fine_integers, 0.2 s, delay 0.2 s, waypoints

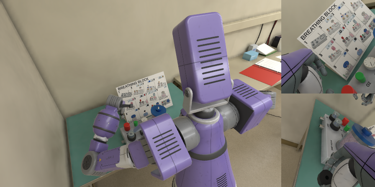R 289 -202 85, 0 0 -100, 39 92 0, 28, tips 15 24 124, 24 67 126, 6 66 125, -10 42 58. L 441 182 212, 0 0 -100, -92 39 0, 19, tips 17 -23 107, 17 -70 108, 6 -44 74, -10 -40 66. Base. Camera -256 347 910, 73 -31 -61, -43 -90 -7
28894,-20203,8462,6175,30781,-36,2761,1506,2373,12420,2395,6676,12586,592,6592,12516,-1005,4156,5839,44063,18189,21209,17336,-26168,-14,1926,1682,-2278,10673,1693,-7044,10808,645,-4364,7414,-1001,-4037,6610,0,0,0

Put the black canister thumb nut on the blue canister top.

30692,-14182,15850,3077,31305,-9,1329,1706,4368,11915,2233,5565,12276,587,5692,12217,-1004,4200,5644,44081,18192,21224,17334,-26166,-6,1980,1677,-2206,10650,1694,-7145,10802,646,-4397,7363,-999,-4045,6562,-6,-1,-2
